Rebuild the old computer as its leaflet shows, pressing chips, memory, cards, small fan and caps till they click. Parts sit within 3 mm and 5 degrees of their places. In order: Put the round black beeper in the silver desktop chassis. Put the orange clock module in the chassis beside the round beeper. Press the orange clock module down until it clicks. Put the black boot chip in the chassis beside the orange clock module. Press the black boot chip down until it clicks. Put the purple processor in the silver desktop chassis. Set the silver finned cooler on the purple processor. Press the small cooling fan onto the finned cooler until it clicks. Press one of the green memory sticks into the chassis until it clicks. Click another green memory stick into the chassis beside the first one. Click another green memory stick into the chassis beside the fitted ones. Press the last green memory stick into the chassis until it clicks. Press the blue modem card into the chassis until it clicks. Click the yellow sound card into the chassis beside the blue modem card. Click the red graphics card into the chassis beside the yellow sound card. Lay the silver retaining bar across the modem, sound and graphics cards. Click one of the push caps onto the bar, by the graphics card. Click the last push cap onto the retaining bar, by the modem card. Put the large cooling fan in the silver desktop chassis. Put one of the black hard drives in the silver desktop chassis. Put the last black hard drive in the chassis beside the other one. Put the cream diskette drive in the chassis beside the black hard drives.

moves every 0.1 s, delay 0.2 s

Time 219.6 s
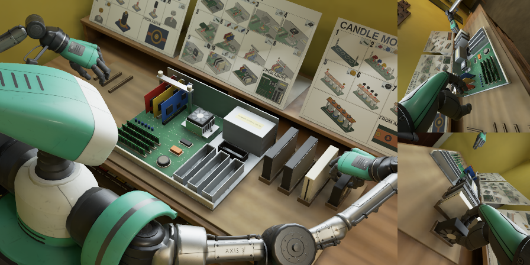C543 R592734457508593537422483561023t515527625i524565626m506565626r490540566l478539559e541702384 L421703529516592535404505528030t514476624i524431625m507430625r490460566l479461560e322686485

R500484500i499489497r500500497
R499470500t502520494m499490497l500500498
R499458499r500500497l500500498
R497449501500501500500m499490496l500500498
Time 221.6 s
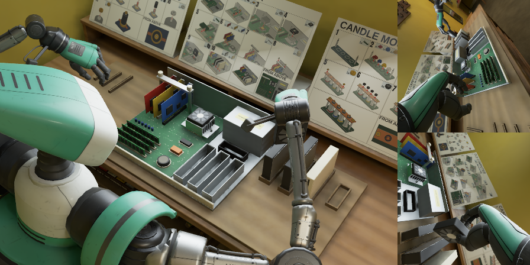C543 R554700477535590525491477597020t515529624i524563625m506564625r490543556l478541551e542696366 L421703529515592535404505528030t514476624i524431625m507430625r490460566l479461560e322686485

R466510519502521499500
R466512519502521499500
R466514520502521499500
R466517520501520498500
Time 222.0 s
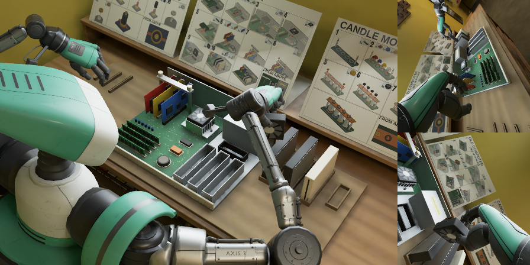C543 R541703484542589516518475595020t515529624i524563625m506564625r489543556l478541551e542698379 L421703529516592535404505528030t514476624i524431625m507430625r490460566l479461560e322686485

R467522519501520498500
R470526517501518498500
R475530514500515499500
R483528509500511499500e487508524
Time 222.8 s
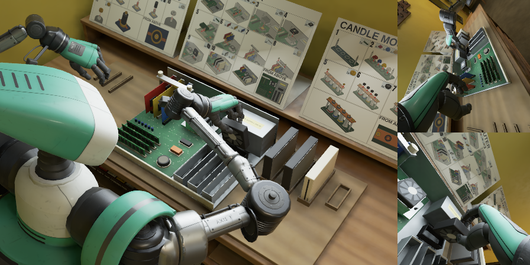C543 R520721495549587498556471578020t515529624i524563625m506564625r490543556l478541551e532704410 L421703530516592535404505528030t514476624i524431625m507430625r490460566l479461560e322686485

hold
hold
hold
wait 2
R500500500499500501500
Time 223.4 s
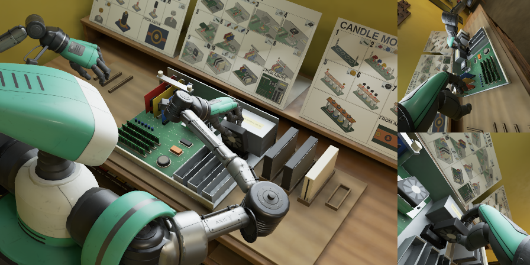C543 R520723496549587497556471578020t515529624i524563625m506564625r489543556l478541551e532705410 L421703530516592535404505528030t514476624i524431625m507430625r490460566l479461560e322686485

R500501500497501501500t503521493
R499502501496501502500
R499502501496501501500
R500502500
R500503500
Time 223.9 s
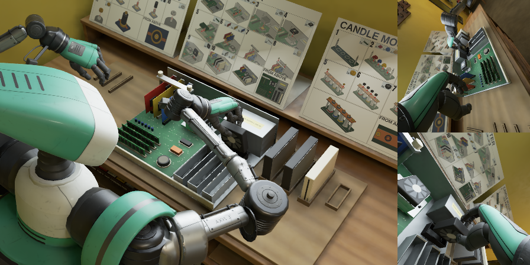C543 R520723496547588494557474578020t516529624i524563625m506564625r489543556l478541551e531704411 L421703530516592535404505528030t514476624i524431625m507430625r490460566l479461560e322686485

R500504500
R500505500
R498504499
R496503499
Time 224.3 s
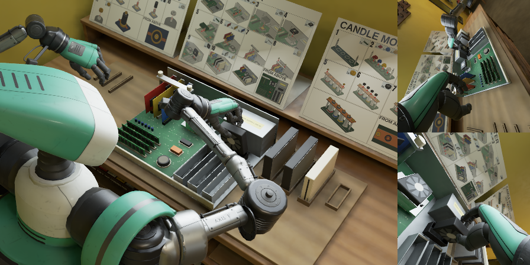C543 R520725496547588492558476578020t516529624i524563625m506564625r489543556l478541551e531705412 L421703530516592535404505528030t514476624i524431625m507430625r490460566l479461560e322686485

R496502500500500502500
R500503501499500504500
R503505501498500505500
R504506501497500505500
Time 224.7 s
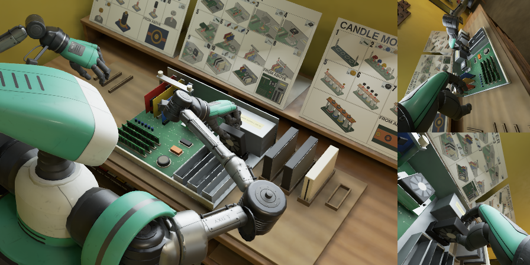C543 R519726496547588492558476578020t516529624i524563625m506564625r489543556l478541551e531706412 L421703529516592535404505528030t514476624i524431625m507430625r490460566l479461560e322686485

R504507502497500505500
R504507503498500505500
R500500501500500499500
hold
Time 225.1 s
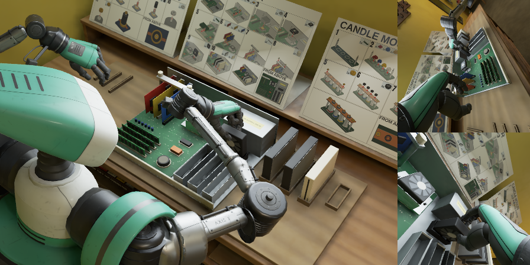C543 R520727496541590490559482578020t515529624i524563625m506564625r489543556l478541551e531706411 L421703529516592535404505528030t514476624i524431625m507430625r490460566l479461560e322686485

hold
R500500500
hold
hold
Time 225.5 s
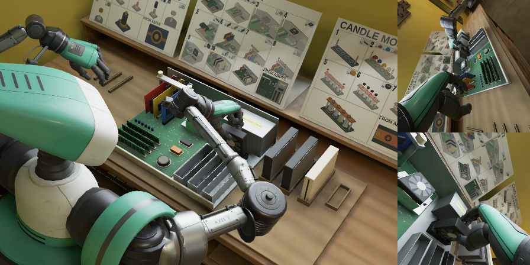C543 R520727496542590490559482578020t514529624i524563625m506564625r490543556l478541551e531706412 L421703530516592535404505528030t514476624i524431625m507430625r490460566l479461560e322686485

R500494500
R500488500
R500488500499501498500
R499494500498502495500
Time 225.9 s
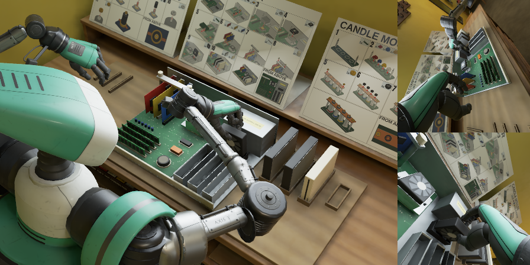C543 R520727496541590490559482579020t515529624i524564625m506564625r490543556l478541551e531706412 L421703529516592535404505528030t514476624i524431625m507430625r490460566l479461560e322686485

R498498500498503493500
R498499500498503492500
R498499500498502493500
R499500500498502495500
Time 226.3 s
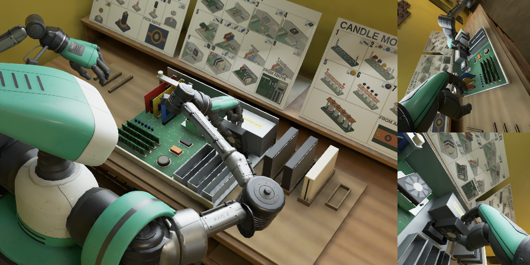C543 R520724496546588487560480578020t516529624i524564625m506564625r489543556l478541551e530704414 L421703529516592535404505528030t514476624i524431625m507430625r490460566l479461560e322686485

R499499500499501497500
hold
hold
R500500500
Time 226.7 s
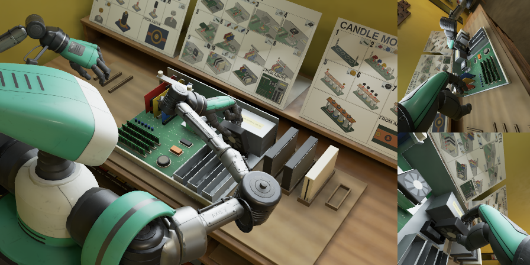C543 R519723496552584484560477576020t516529624i524564625m506564625r490543556l478541551e528703417 L421703530516592535404505528030t514476624i524431625m507430625r490460566l479461560e322686485

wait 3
R500499499500499501500
R500500499499498503500
R500500500499497505500
R500501500499496507500
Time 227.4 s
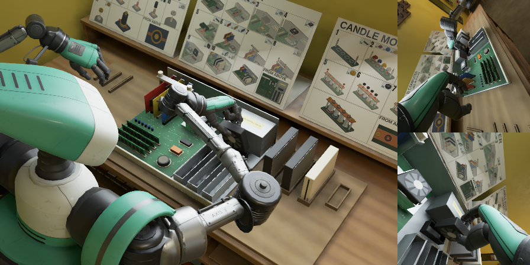C543 R519723496552584484560478577020t516529624i524564625m506564625r489543556l478541551e528703416 L421703530516592535404505528030t514476624i524431625m507430625r490460566l479461560e322686485

R500500500499496506500
R501501499499497505500
R500501500
R500503500
